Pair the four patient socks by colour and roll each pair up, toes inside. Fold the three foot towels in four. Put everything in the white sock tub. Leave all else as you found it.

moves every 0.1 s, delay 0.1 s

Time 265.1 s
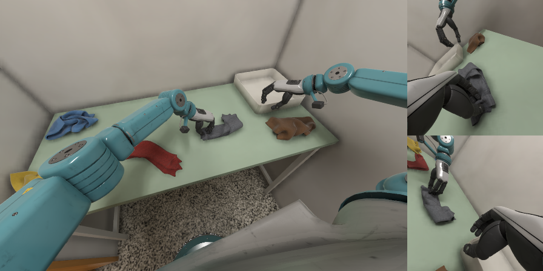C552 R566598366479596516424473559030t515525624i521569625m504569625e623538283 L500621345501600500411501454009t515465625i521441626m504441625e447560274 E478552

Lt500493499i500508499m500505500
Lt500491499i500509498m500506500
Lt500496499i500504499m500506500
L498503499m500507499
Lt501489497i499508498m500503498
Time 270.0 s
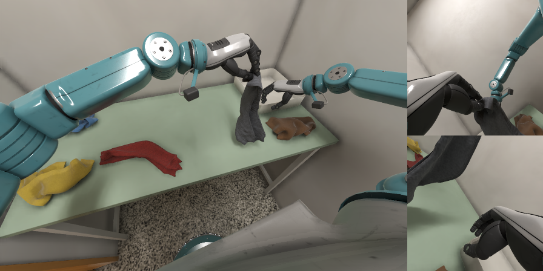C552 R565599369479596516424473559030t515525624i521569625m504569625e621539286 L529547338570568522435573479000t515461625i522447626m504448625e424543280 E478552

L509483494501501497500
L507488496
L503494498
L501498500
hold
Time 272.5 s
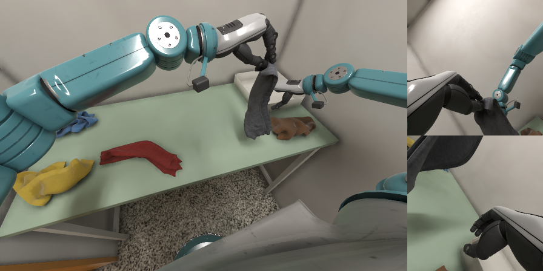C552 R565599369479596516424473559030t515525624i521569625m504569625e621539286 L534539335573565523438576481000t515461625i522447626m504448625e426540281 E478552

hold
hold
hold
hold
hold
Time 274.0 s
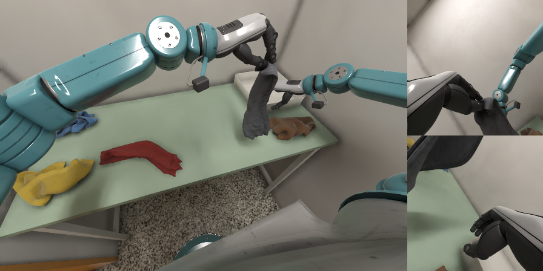C552 R565599369479596516424473559030t515525624i521569625m504569625e621539286 L534539335573565523438576481000t515461625i522447626m504448625e426540281 E478552

hold
hold
hold
hold
hold
hold
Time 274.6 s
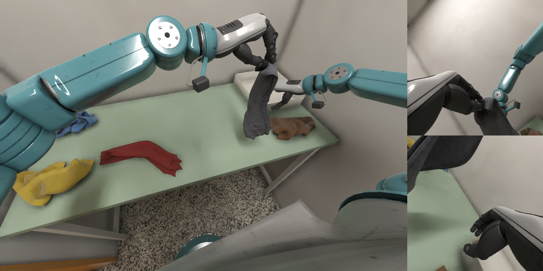C552 R565599369479596516424473559030t515525624i521569625m504569625e621539286 L534539335573565523438576481000t515461625i522447626m504448625e426540281 E478552

hold
hold
L499501502500502502500
L498503505499504504500
L498505507498506507500e512494502
L498508509498507509500e517489503
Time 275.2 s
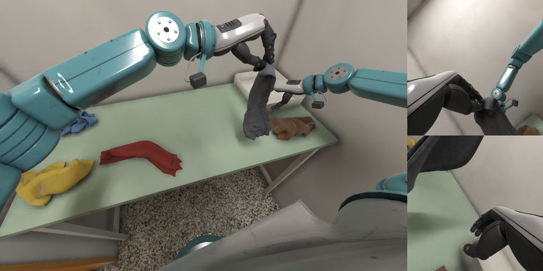C552 R565599369479596516424473559030t515525624i521569625m504569625e621539286 L533540336571568519434574483000t515461625i522447626m504448625e428540281 E478552

L497511511498508510500e522490503
L497514512498508509500e526494503
L497517514498507508500
L497519513499506507500
L498520510499504506500
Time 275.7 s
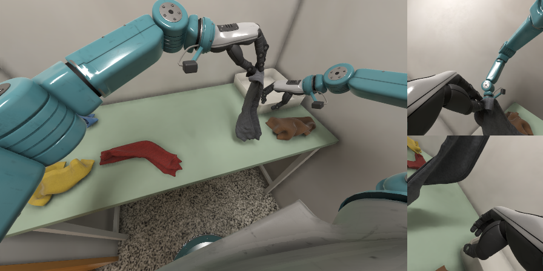C552 R566598366479596516424474559030t515525624i521569625m504569625e623538283 L533547338561579508422561489000t515461625i522447626m504448625e442535277 E478552

L499521506500502505500
L497521502500501505500
L494520499499500506500
L490518496499499506500
L487518494500499505500
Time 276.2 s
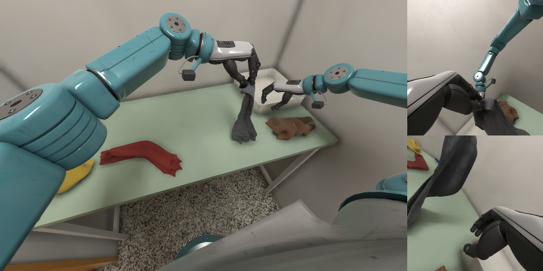C552 R566598366479596516424473559030t515525624i521569625m504569625e623538283 L530557339553585505416553491000t515461625i522447626m504448625e449537277 E478552

L486517492500499504500
L486515491499498504500
L489511491499498503500e477499498
L492507493500499502500
L496503496
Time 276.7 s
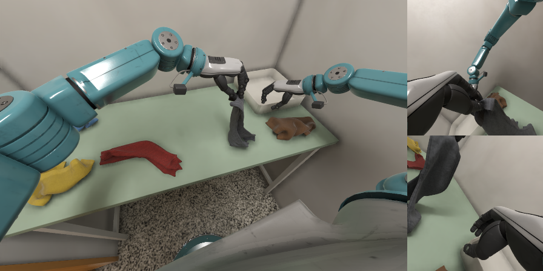C552 R566598366479596516424473559030t515525624i521569625m504569625e623538283 L524565335547588506413547488000t515461625i522447626m504449625e436539277 E478552

L498501499
hold
hold
hold
hold
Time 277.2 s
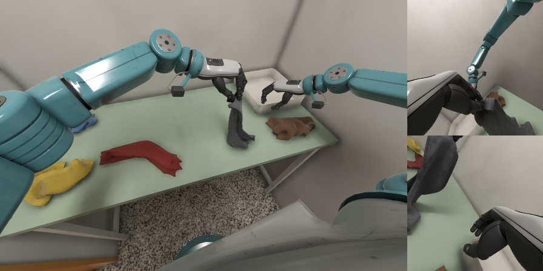C552 R566598366479596516424473559030t515525624i521569625m504569625e623538283 L523566334547588506413547489000t515461625i522447626m504449625e434539277 E478552

hold
hold
hold
hold
hold
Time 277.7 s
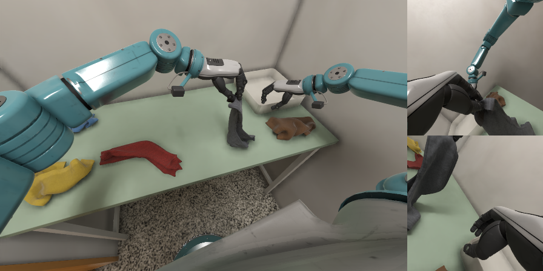C552 R566598366479596516424473559030t515525624i521569625m504569625e623538283 L523566334547588506413547489000t515461625i522447626m504449625e434539277 E478552

hold
hold
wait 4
L500501498500498500500
L499503495500497501500
L497505491500496501500
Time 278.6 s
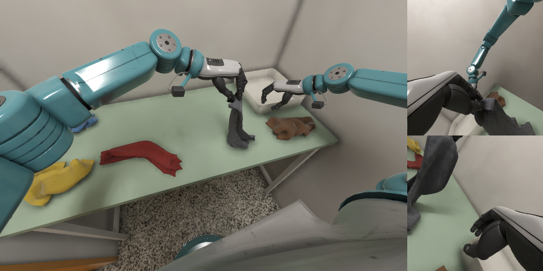C552 R566598366479596516424473559030t515525624i521569625m504569625e623538283 L523566334547588507413547488000t515461625i522447626m504449625e434539277 E478552

L496507489500495501500
L495509487500494501500
L494509486499494501500
L494510487499495501500
L493510488499495502500
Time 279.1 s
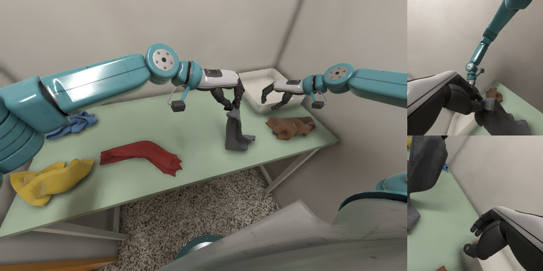C552 R566598366479596516424473559030t515525624i521569625m504569625e623538283 L521570328544589511413545479000t514461625i522447626m504448625e424537274 E478552

L493511489499495502500
L492511489499495502500
L492511490500496502500
L491511491500496502500
L491512491499496502500e495482496
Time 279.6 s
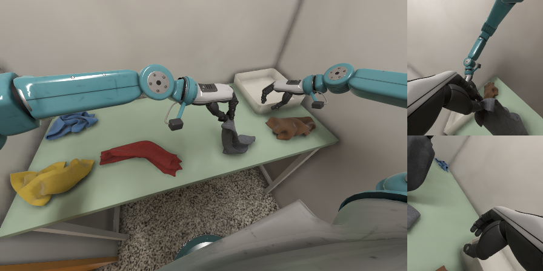C552 R566598366479596516424473559030t515525624i521569625m504569625e623538283 L517576323540591513414542471000t514461625i522447626m504448625e417531272 E478552

L491512491499497503500
L491512492499497503500
L492511494499497502500
L493508496
L495506497499499501500
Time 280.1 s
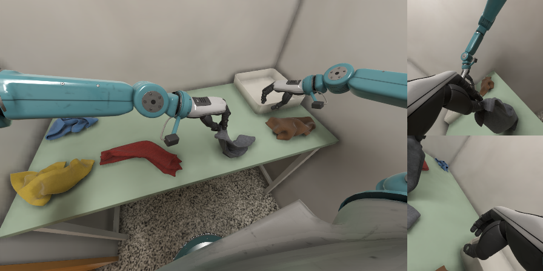C552 R566598366479596516424473559030t515525624i521569625m504569625e623538283 L512582319536592515415539465000t514461625i522447626m504448625e416523270 E478552

hold
hold
hold
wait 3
L497501502
L494503504500501501500
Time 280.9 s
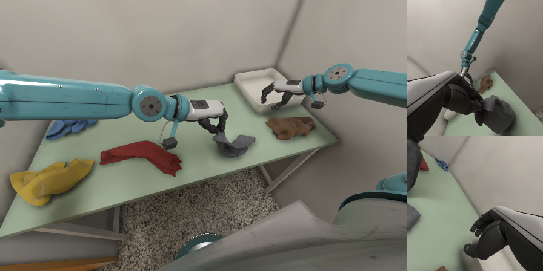C552 R566598366479596516424473559030t515525624i521569625m504569625e623538283 L511583318535593514415538464000t514461625i522447626m504448625e415522270 E478552

L490505507500502501500
L487506508500502502500
L484508510500502502500
L483508511499502502500
L482509511499502502500
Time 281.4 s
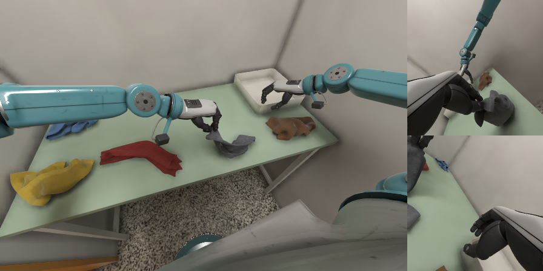C552 R566598366479596516424473559030t515525624i521569625m504569625e623538283 L505586321533594513413535467000t514461625i522447626m504449625e411530269 E478552

L483510511499502503500
L483511511499501503500
L484510511499500503500
L484510511499500503500
L484511511499500503500e501504501
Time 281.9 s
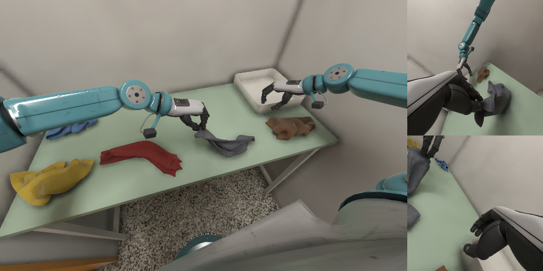C552 R566598366479596516424473559030t515525624i521569625m504569625e623538283 L496591327529595510410531468000t514461625i522447626m504449625e409539268 E478552

L484512511499500504500
L485513511499500504500
L486513511499500504500
L485513510499500504500
L485513510499500504500
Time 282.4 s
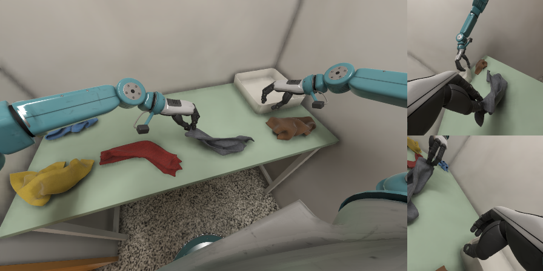C552 R565599369479596517424473559030t515525624i521569625m504569625e621539286 L486599337523597508408524468000t514461625i522447626m504449625e408543274 E478552

L485514510499500504500
L486515510499500505500
L487514510499500505500
L487515510498500505500
L487515510498499505500
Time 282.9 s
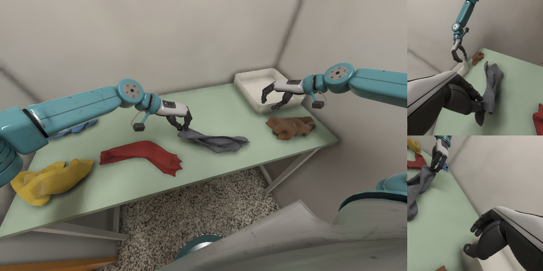C552 R565599369479596517424473559030t515525624i521569625m504569625e621539286 L478606342515599506407516468000t514461625i522448626m504449625e411547275 E478552

L487515509498500506500
L487516509498500507500
L489516508498500507500
L491514507498500506500
L492510506499500504500
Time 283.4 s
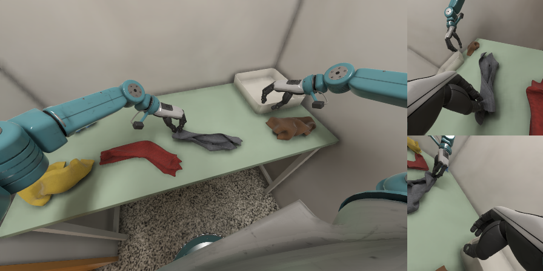C552 R565599369479596516424473559030t515525624i521569625m504569625e621539286 L471615347505600502406505468000t514461625i522448626m504449625e419550278 E478552

L494507504499500503500
L498504502
hold
hold
hold
